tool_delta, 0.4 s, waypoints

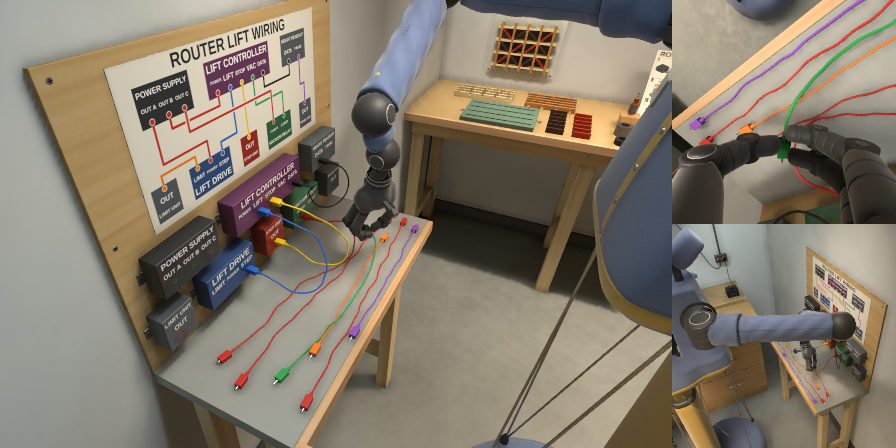R 87 677 918, -6 97 22, -90 5 -44, 5, tips 0 -15 159, 15 10 162, -15 15 162. Base. Camera 768, 0 58 81, 100 0 0

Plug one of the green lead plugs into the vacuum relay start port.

R446505474495498466495t500526480i500477484m500475484 B500500500
